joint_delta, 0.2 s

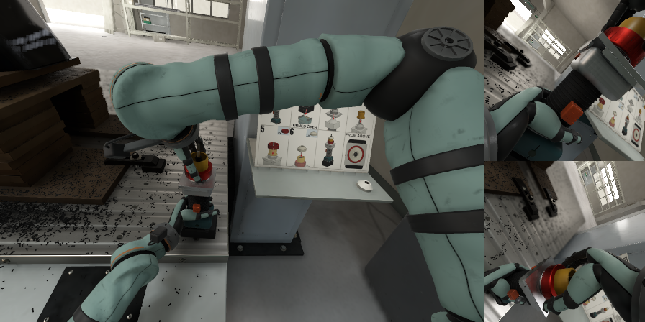R joints 139 48 -101 101 122 -112 123, 560 -105 229, -9 -30 -95, 96 -28 0, 62, tips 12 1 105, 18 76 105, 3 76 105. L joints 46 10 -33 96 40 -25 88, 561 -137 98, 0 -100 0, -100 0 1, 21, tips 10 -11 107, 21 -48 99, 4 -41 99. Torso joints 119. Base. Head -24 20. Camera 242 -38 485, 71 -38 -59, -39 -91 12

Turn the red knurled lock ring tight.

R404603625600342613237501t501499500i499500500m501500500 L501503499501500503498485t501482499i497512495m500509494
